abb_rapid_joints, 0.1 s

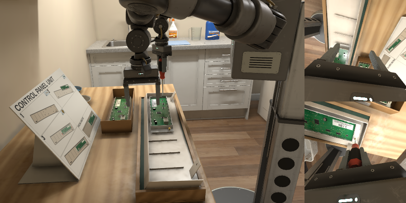R joints 118 12 -120 116 -58 15 -35, 452 -105 205, -1 0 -100, 71 -70 0, 28. L joints 116 46 -118 129 -73 9 97, 418 310 201, -1 1 -100, 95 30 -1, 91. Torso joints 775. Base. Camera 171 1025 516, 26 -88 -38, -96 -27 -3
T_ROB_R: MoveAbsJ [117.5,12.2,-119.6,115.7,-58.0,15.1,-34.8], vmax, fine, tool0;
T_ROB_R: g_MoveTo 28.2;
T_ROB_L: MoveAbsJ [116.0,46.5,-117.7,128.7,-73.1,9.4,97.0], vmax, fine, tool0;
T_ROB_L: g_MoveTo 90.5;
Set_torso [774.8];
Set_base [0.0,0.0,0.0];

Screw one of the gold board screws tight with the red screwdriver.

T_ROB_R: MoveAbsJ [115.6,13.0,-117.5,115.5,-60.3,14.3,-5.3], vmax, fine, tool0;
T_ROB_R: g_MoveTo 0.0;
T_ROB_L: MoveAbsJ [115.9,46.4,-117.7,128.6,-73.1,9.4,96.9], vmax, fine, tool0;
